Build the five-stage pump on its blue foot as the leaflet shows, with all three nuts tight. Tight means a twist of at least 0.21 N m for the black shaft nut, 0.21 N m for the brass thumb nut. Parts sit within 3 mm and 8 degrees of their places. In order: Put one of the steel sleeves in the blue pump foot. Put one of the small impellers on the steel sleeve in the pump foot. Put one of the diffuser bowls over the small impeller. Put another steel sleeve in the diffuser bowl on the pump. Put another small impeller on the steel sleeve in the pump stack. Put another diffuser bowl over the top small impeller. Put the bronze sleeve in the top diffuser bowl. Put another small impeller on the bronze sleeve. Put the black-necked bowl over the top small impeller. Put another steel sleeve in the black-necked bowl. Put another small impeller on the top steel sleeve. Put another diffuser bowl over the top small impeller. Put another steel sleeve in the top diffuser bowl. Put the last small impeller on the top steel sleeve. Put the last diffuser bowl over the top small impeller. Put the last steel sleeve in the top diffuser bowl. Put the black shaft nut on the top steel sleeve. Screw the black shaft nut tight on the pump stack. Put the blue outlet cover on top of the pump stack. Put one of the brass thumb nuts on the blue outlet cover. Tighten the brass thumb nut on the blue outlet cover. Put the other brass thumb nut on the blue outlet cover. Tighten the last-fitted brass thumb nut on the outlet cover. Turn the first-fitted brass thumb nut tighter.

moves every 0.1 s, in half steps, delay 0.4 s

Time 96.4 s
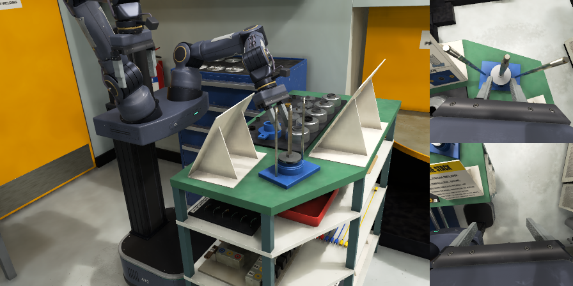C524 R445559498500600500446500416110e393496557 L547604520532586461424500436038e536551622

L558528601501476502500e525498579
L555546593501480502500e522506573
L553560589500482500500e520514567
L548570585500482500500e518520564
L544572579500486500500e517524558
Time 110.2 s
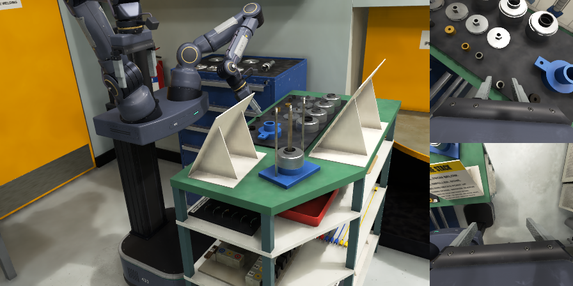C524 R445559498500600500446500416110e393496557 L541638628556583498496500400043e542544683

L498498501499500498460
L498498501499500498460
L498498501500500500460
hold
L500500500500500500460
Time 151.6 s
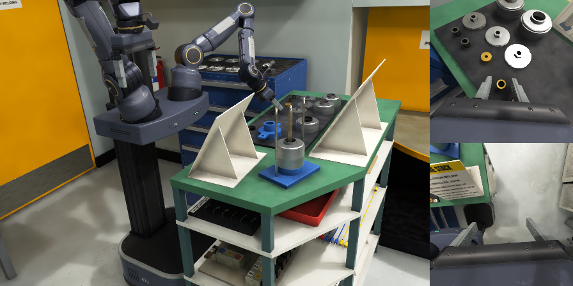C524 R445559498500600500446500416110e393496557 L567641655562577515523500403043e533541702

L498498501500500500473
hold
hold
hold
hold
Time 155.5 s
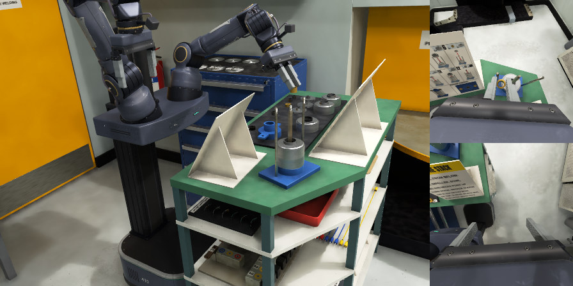C524 R445559498500600500446500416110e393496557 L556580519540578452423500436019e534539628

L496500493
hold
hold
hold
hold
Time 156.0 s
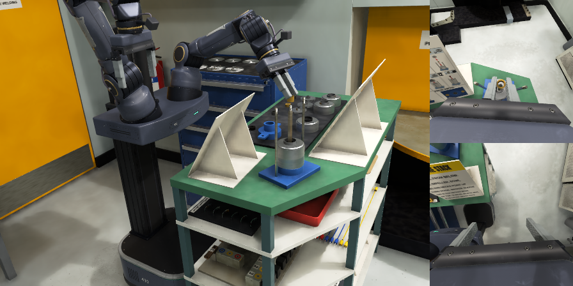C524 R445559498500600500446500416110e393496557 L553582511541578452423500436019e529542618

hold
L501496506
hold
hold
hold
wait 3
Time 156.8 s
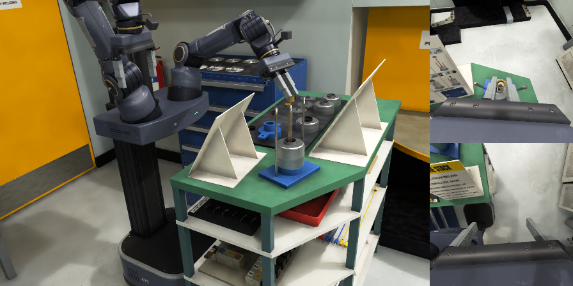C524 R445559498500600500446500416110e393496557 L553582512541578452423500436019e530542618

L498512504
L498526504
L498538504
L499544503
L498558504e512528500
L499568503e513534499
L499580503e514540496
L499586503
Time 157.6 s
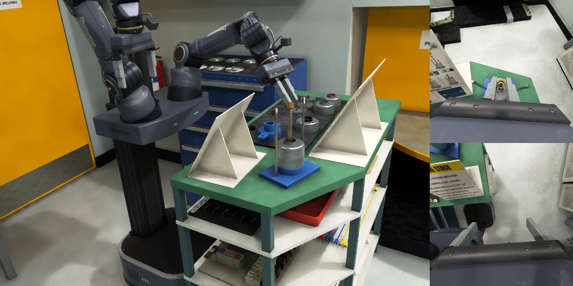C524 R445559498500600500446500416110e393496557 L553589512541578452423500436019e531544619

L498578504
L499558503
L498540504
L499524503500500500519
L499512503
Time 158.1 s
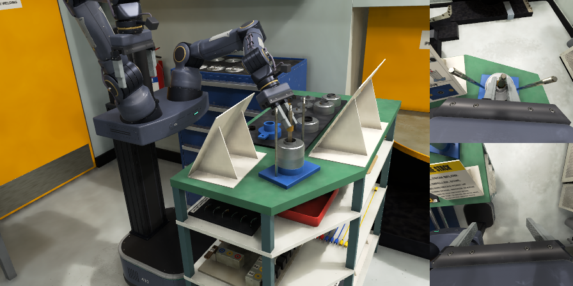C524 R445559498500600500446500416110e393496557 L553610512541578452423500436019e534552618

L499502503
hold
hold
hold
L491472512
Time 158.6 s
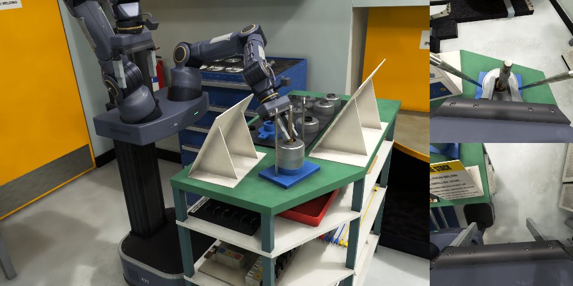C524 R445559498500600500446500416110e393496557 L553616512541578452423500436038e534555617

L483446522e505470523
L475418532e504454533
L472404538e500444538
L469394545e497438544
L474402554501500502504
L491426576503492505500
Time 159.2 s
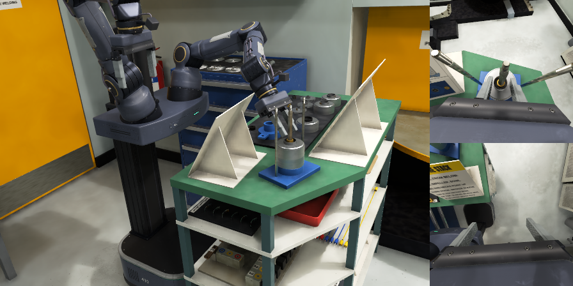C524 R445559498500600500446500416110e393496557 L551609514541578452423500436038e535549621

L511458597504484507500
L526488611506480510500e513472579
L536504619508478509500e515480585
L540516618509478511500e511484583
L540518618509478511500e507484583
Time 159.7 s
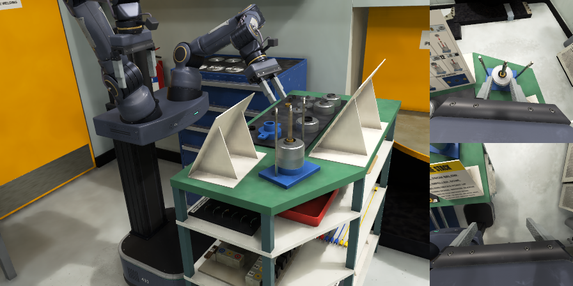C524 R445559498500600500446500416110e393496557 L546586531541579455427499432042e534534635

L538520615508478509500e502488579
L538520615508478509500e497488579
L539524617508478509500e494490577
L538526615508478509500e491490574
L537532609504478502500e486490572
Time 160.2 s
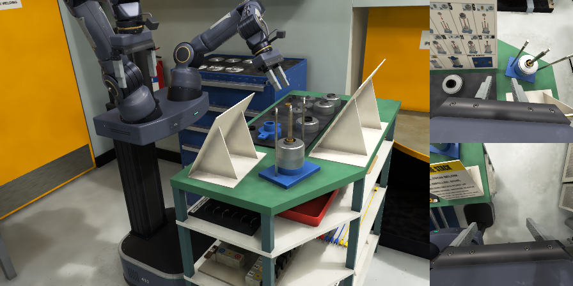C524 R445559498500600500446500416110e393496557 L555588558542585467439498420042e537529657

L540534610500480496500e480488574
L540538607499480491500e475488570
L539540605498480489500e475490562
L538544603498480489500e476494557
L539546605496480490500e477496554
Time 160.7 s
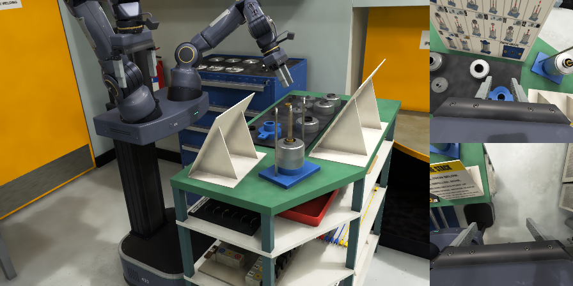C524 R445559498500600500446500416110e393496557 L565596587543588479456500410042e533526677

L538546603496480490500e478500549
L535546603497480488500e481504545
L535546603497480488500e485510544
L536546600496482490500e490518544
L536554596497486492500e496526543
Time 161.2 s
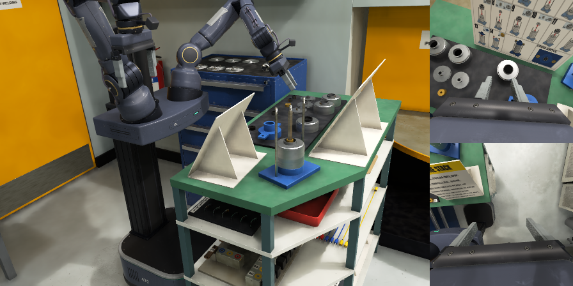C524 R445559498500600500446500416110e393496557 L576607614553583485473500404042e527525692

L530560587499490494500e502536541
L524558572e504538537
L517548553e505536530
L509534534
L504518518
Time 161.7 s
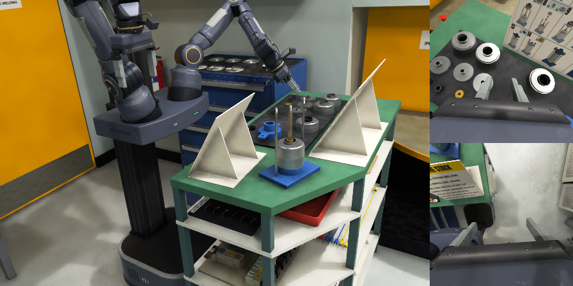C524 R445559498500600500446500416110e393496557 L587622641562578492488499401042e525530704

L501506509
hold
hold
L497498499
hold
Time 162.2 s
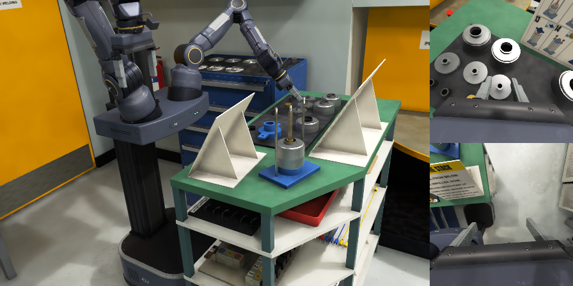C524 R445559498500600500446500416110e393496557 L590630650563578492489499401042e525536709

hold
L497498499
L498498497
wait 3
L497524499500502500500
L499546498503504501500
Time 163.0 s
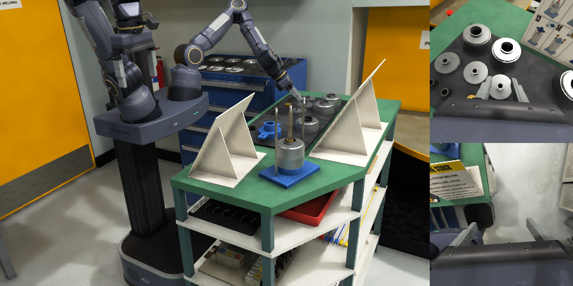C524 R445559498500600500446500416110e393496557 L589630649563578493489499401042e526536708

L500556500
L500546500
L497528499
hold
hold
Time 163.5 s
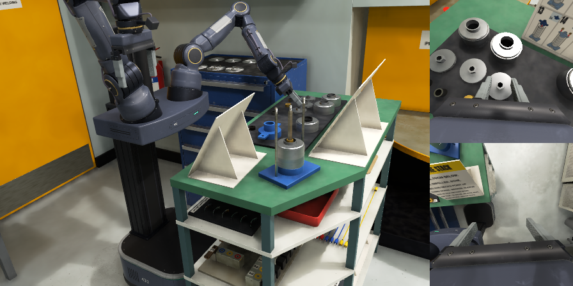C524 R445559498500600500446500416110e393496557 L590638649562578493487501401042e529542709

L498498501500500500460
L498498501500500500460
L498498501500500500460
hold
L498498501500500500471
hold
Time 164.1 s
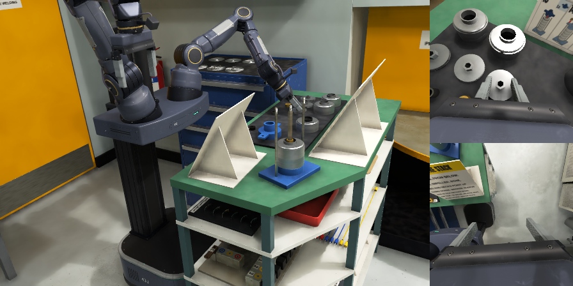C524 R445559498500600500446500416110e393496557 L590642649562578492487501401037e531546709

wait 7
L498498501
hold
hold
L498474501e489484502
L499446498
L495420484499502498500
L490408464499506498500
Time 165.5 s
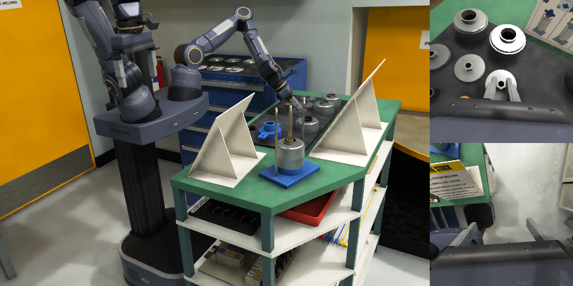C524 R445559498500600500446500416110e393496557 L590642649562578492487500401020e531545709

L482418436500512500500e483440466
L478436415500516500500e498464463
L478448403500518500500e511480460
L475452398500520500500e514484458
L474454401500518500500e516490457
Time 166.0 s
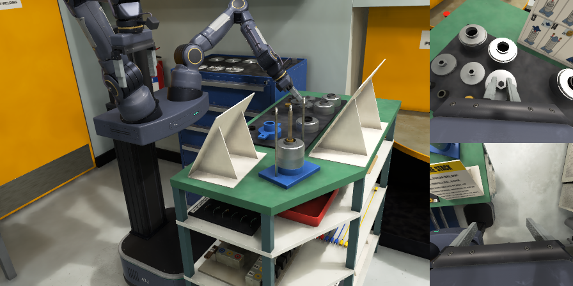C524 R445559498500600500446500416110e393496557 L588624642562578490483500401020e525531704

L474456401500518500500e518494456
L475456398498520501500e519496455
L475456398497520499500e520498452
L474456401499518498500e522502451
L474456401500518500500e521506447
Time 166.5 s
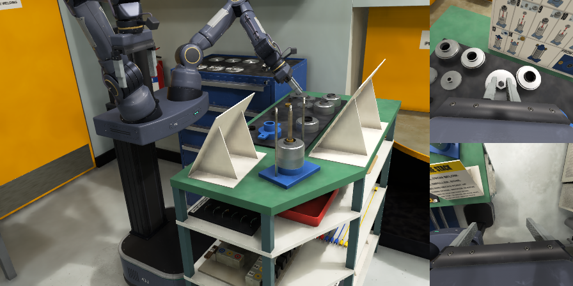C524 R445559498500600500446500416110e393496557 L582612616559578480467501406020e528527693

L475454398500520500500e520506445
L474456401500520500500e519508443
L474456401497518499500e517508440
L474456401497518499500e516510438
L474454401500518500500e514512435
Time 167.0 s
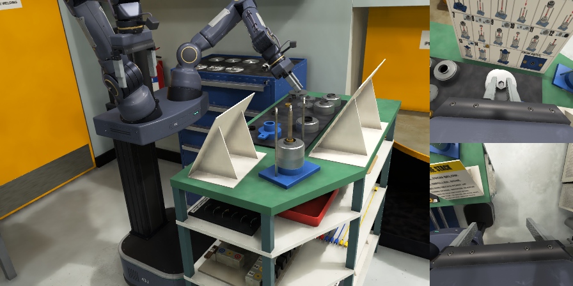C524 R445559498500600500446500416110e393496557 L576601590555578470451500413020e534527680

L472454402500520500500e513514431
L471454400500520500500e509514426
L474456401499518498500e505514424
L474458401497518499500e501516422
L470462399497518499500e496516418
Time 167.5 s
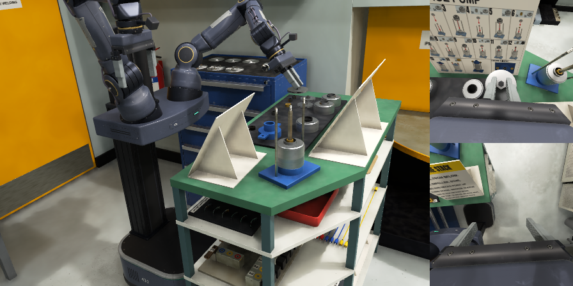C524 R445559498500600500446500416110e393496557 L569590564549578461437500422020e537530664

L468470400499518498500e493520413
L467480398499514498500e486524405
L467492401e478526403
L465502406
L469506423
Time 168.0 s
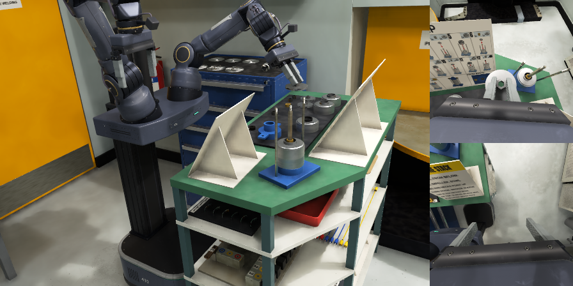C524 R445559498500600500446500416110e393496557 L563581540542578454426500432020e537534643

L475508440
L484506463
L493504481
L499500494
hold
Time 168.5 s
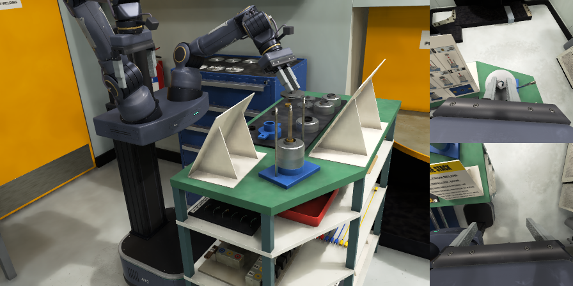C524 R445559498500600500446500416110e393496557 L554581514540578452423500436020e530539621

hold
hold
hold
hold
L500496507
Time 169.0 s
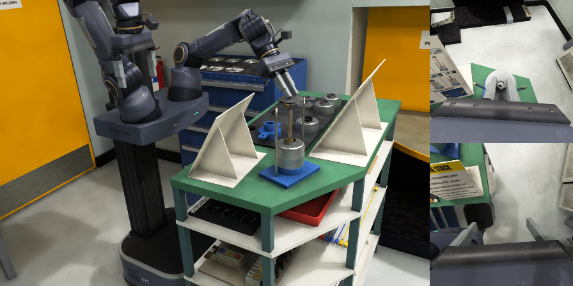C524 R445559498500600500446500416110e393496557 L553582511541578452424500436020e528541618

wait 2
L499498503
hold
L499500503
L499510503500502500500
L499524503
L499536503
L499542503e511522498
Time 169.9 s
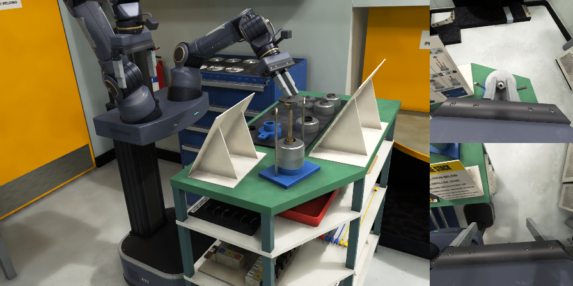C524 R445559498500600500446500416110e393496557 L553582512541578452424500436020e529540618

L499552503e512526497
L499560503e512528497
L499574503e512532497
L499582503e511534495
L499574503501500502500e510534496
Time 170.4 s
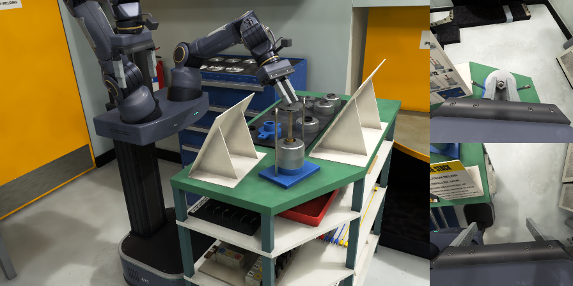C524 R445559498500600500446500416110e393496557 L553591511540578452423500436020e531544618

L499560503
L499538503
L499524503499500498518
L499510503
L499504503500500500500
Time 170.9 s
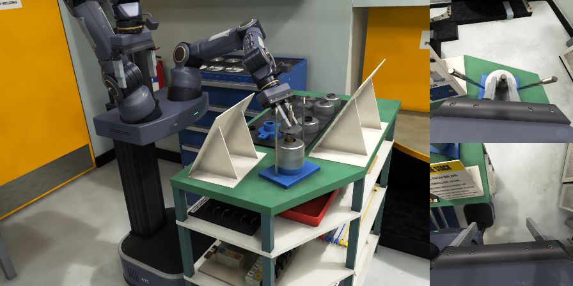C524 R445559498500600500446500416110e393496557 L553609512540578452423500436020e533552617

L499498503
hold
hold
hold
hold
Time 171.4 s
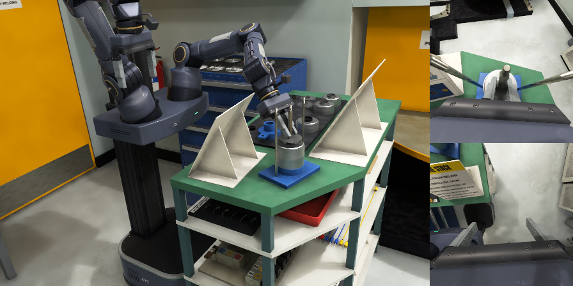C524 R445559498500600500446500416110e393496557 L553614512540578452423500436031e534554617

L490478514
L481454526
L470428540
L467418549500500500524e504446545
L474418565e509448560
L493432580499498498500
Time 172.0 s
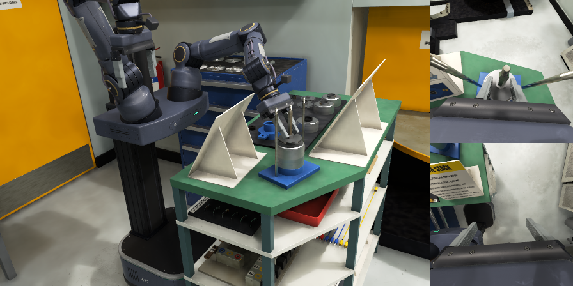C524 R445559498500600500446500416110e393496557 L552611513540578452423500436038e534550619

L520460589496498498500
L541484597496498498500
L552502599496498498500e521484598
L557510599495496496500e516490598
L554516596495496496500e511494594
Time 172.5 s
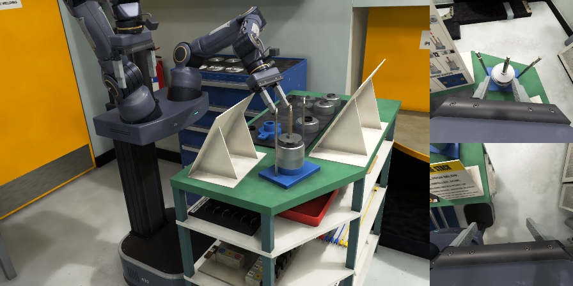C524 R445559498500600500446500416110e393496557 L548592530542577451423500436062e536536636

L554522596495498496500e505496591
L552528592495498496500e502500586
L551534591e500506580
L552538588498498497500e499510574
L552542588495498496500e498514572
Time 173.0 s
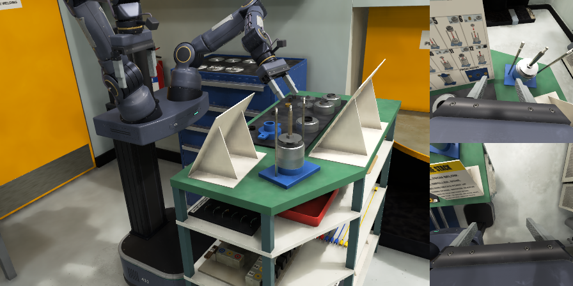C524 R445559498500600500446500416110e393496557 L561595553545573449425500434062e539533661

L550548589495498496500e497518570
L548550585496498498500e496522566
L545556580498498497500e498530558
L540558572e501536551
L530552557
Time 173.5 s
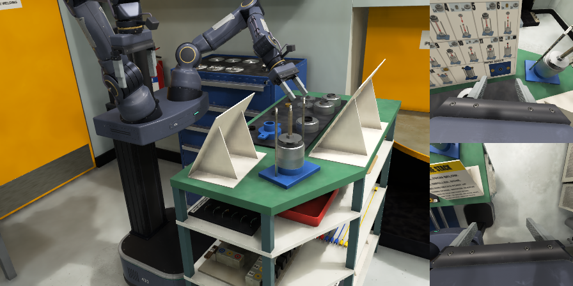C524 R445559498500600500446500416110e393496557 L576606577548570447426500433062e539535681

L524544542
L514530527
L506518517
hold
L499500503
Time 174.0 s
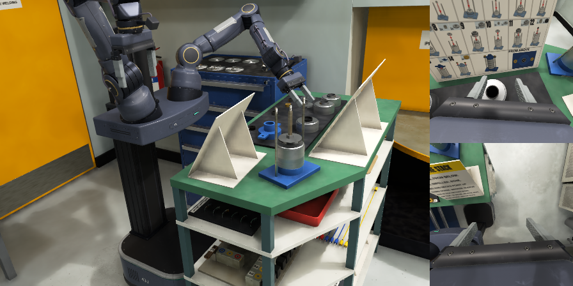C524 R445559498500600500446500416110e393496557 L585619593550568446426500432062e539543693

hold
hold
hold
hold
L497498499
hold
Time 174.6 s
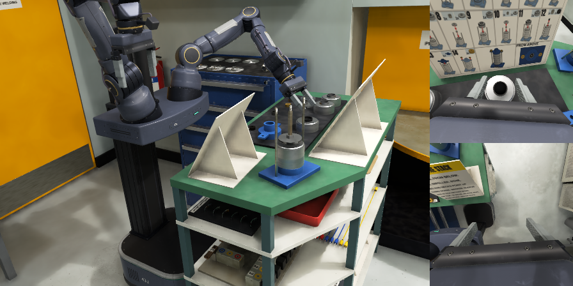C524 R445559498500600500446500416110e393496557 L587622596550568447427500432062e539545694

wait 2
L498522501498500501500
L498546501
L499556503
L499548503
L498528501
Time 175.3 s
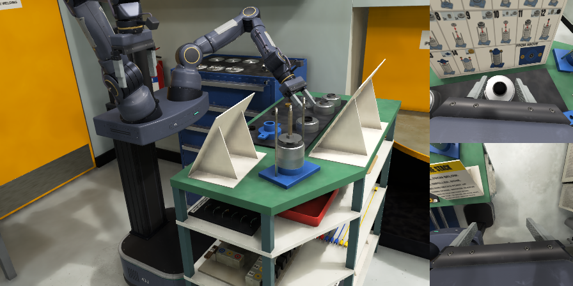C524 R445559498500600500446500416110e393496557 L586624596550568446427500432062e540546694

hold
hold
L498498501500500500460
L498498501500500500460
L498498501500500500460
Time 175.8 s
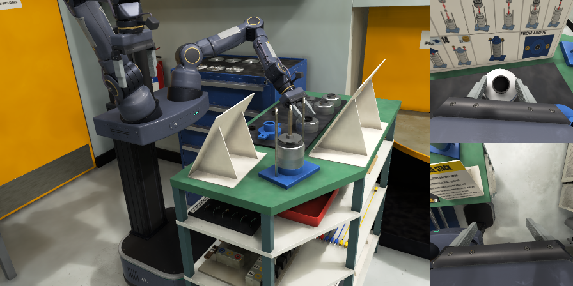C524 R445559498500600500446500416110e393496557 L587634596549568446427499432062e542556695

hold
L498498501499500498460
L497498499499500498490
L497498499500500500490
L497498499500500500490
hold
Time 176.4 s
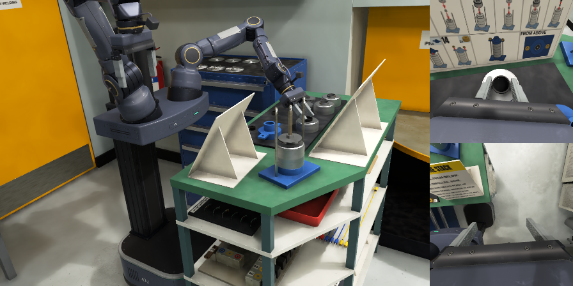C524 R445559498500600500446500416110e393496557 L587634596550568446427499432041e542556695

hold
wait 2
L498474501e494480499
L496446498e487448494
L494412487e480420482
L489398474e476412473
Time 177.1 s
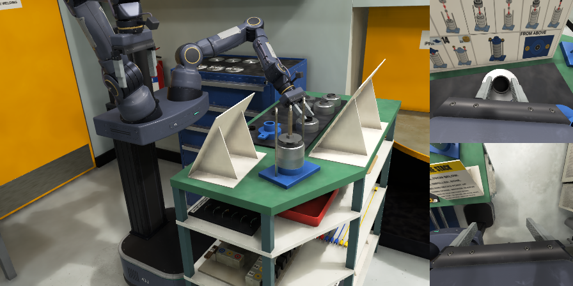C524 R445559498500600500446500416110e393496557 L587634596550568446427499432041e542556695

L482400455e480424463
L475410438502502499500e488442454
L471422426
L469424420499502498500
L468426421497502499500
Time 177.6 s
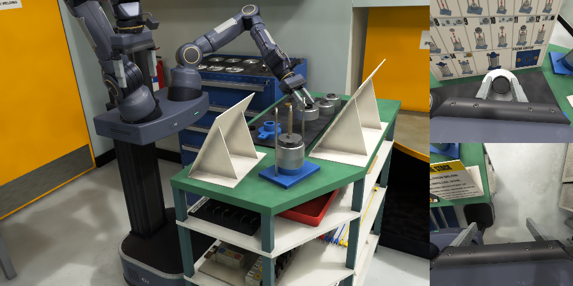C524 R445559498500600500446500416110e393496557 L584612589549568446427499432041e538539690

L467424420499504498500
L468426421e500488443
L468424418499502498500
L469426420497502499500
L468426421
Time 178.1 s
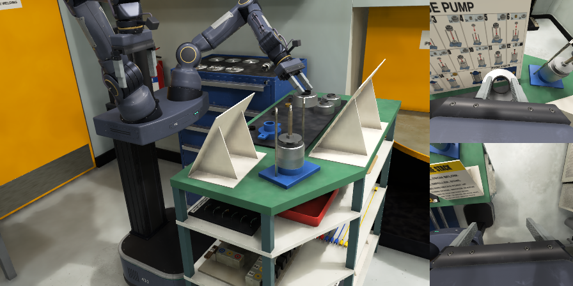C524 R445559498500600500446500416110e393496557 L577595570548568445425500434041e536530676

L462432420500502500500
L458440418500504500500e498500424
L450452411e495506416
L444470413e489508413
L436486412e482508410
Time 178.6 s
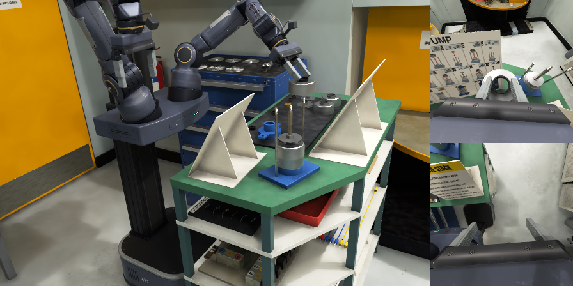C524 R445559498500600500446500416110e393496557 L569577549548568445424500435041e535527660

L437498421e479510417
L443506434499500498500e481512427
L456508452
L472504470
L483502484
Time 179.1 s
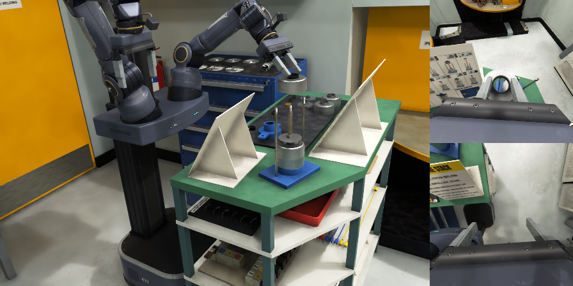C524 R445559498500600500446500416110e393496557 L553571524547568444423500436040e532529637

hold
hold
L498496504
hold
hold
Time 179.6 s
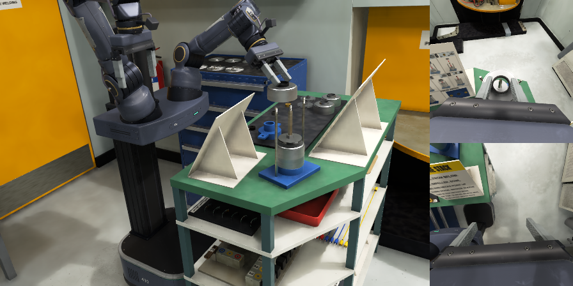C524 R445559498500600500446500416110e393496557 L547573518547568444423500436041e529530629

hold
L499496506
L500496507
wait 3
L513502487
L525510473
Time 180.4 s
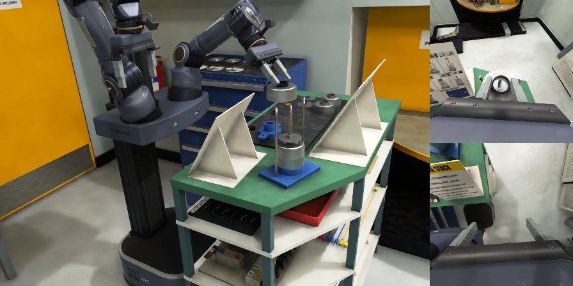C524 R445559498500600500446500416110e393496557 L547573518547568444423500436041e529530629

L528536469
L522562475
L511580488e514542482
L503588501
L499590506
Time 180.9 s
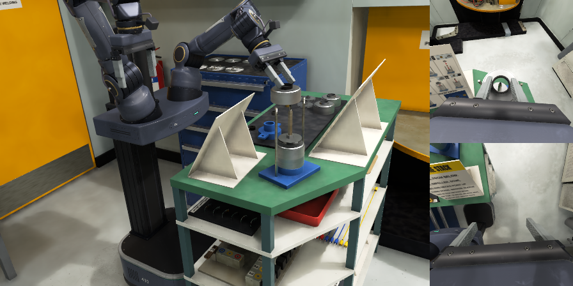C524 R445559498500600500446500416110e393496557 L552576513547568444423500436040e529534625

L499588506
L498576504e510536489
L498558504e509532492
L498538504
L500522504500500500518
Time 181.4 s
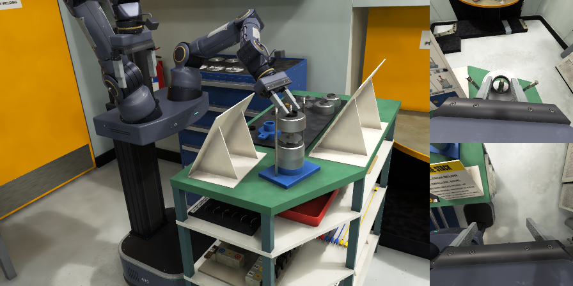C524 R445559498500600500446500416110e393496557 L553599511547568444423500436040e532543621

L499510503
hold
hold
hold
hold
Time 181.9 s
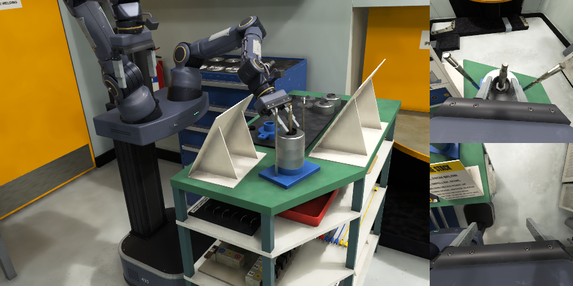C524 R445559498500600500446500416110e393496557 L553610512547568444423500436042e533548620

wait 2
L491478515
L479454527
L470428540
L465420550500500500484e497444544
L467422565500496500500e499444555
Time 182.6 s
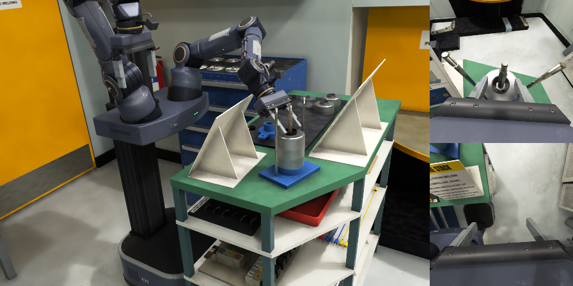C524 R445559498500600500446500416110e393496557 L553610512547568444423500436058e533547620

L475436581501490502500
L493466599501478502500
L507494611501470502500
L516510617500466500500e496468559
L517514619500464500500e497474556
